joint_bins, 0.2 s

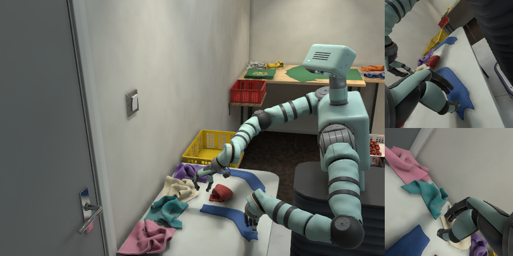R joints 87 2 -78 64 59 -90 110, 546 154 211, 12 -3 -99, 99 9 11, 27, tips 12 20 104, 18 59 105, 3 59 105. L joints -8 64 -6 127 96 -64 -19, 321 282 152, 1 -3 -100, -48 88 -3, 26, tips 12 -20 104, 18 -59 105, 4 -59 105. Torso joints 226. Base. Camera 160 1434 997, 29 -89 -36, -95 -30 -3

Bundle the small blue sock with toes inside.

127 123 130 122 142 119 144 85 128 128 128 128 128 128 128 128 128 128 128 127 128 128 128 128 83 128 128 128 128 128 128 128 128 128 129 128 128 128
